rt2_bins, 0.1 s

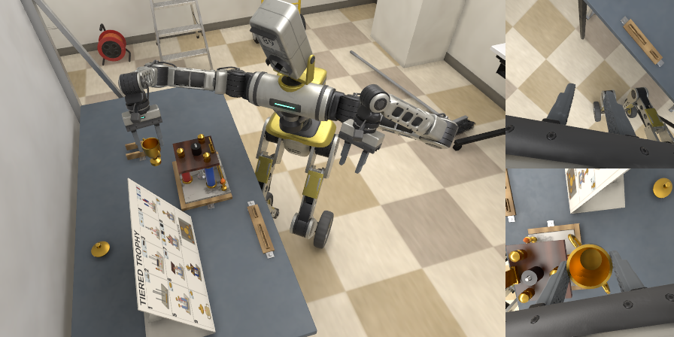R 462 -333 268, 19 19 -96, 73 -68 1, 57. L 333 287 293, 28 -9 -95, -29 -96 0, 42. Base. Camera 1137 366 1106, -61 -30 -73, -41 91 -4

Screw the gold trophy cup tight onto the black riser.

0 113 138 132 128 128 128 146 128 128 128 128 128 128 158 128 128 128
